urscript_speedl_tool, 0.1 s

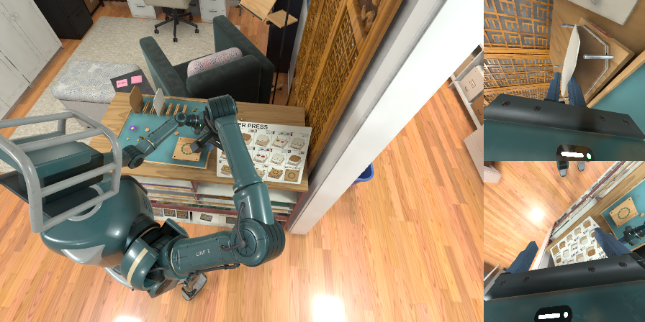R -43 630 399, 0 100 0, -81 0 59, 110. L -108 1009 855, 92 35 19, -37 93 5, 16. Base. Camera 1952, 1 85 52, 100 -1 0

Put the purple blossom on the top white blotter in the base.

speedl(in_tool([0.000, 0.000, 0.000, 0.00, 0.00, 0.00]), a=5) # right
rq_move(0) # right
speedl(in_tool([0.003, 0.001, 0.007, 0.00, 0.00, 0.00]), a=5) # left
rq_move(186) # left
set_base([0.000, 0.000, 0.00])
